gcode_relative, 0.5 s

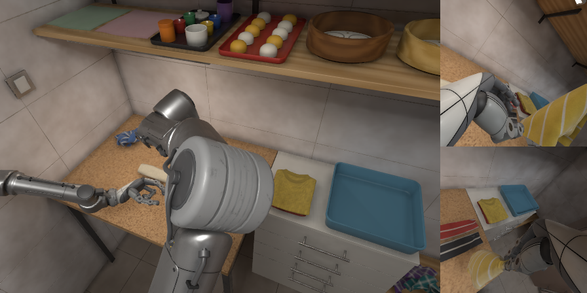R 621 -94 1218, -16 21 -96, 48 -84 -26, 0, tips 17 42 136, 26 54 135, 8 49 134, -11 46 60. L 595 107 1011, 7 -97 -24, -100 -7 0, 32, tips 15 -26 134, 25 -75 136, 7 -75 135, -11 -43 71. Base. Camera 176 -370 1806, 64 33 -69, 41 -91 -5

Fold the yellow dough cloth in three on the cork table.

T1 G91 G1 X5.9 Y4.2 Z-0.2 A-0.8 B4.7 C-12.4 S0.0
T2 G91 G1 X0.0 Y0.0 Z0.0 A0.0 B0.0 C0.0 S32.0
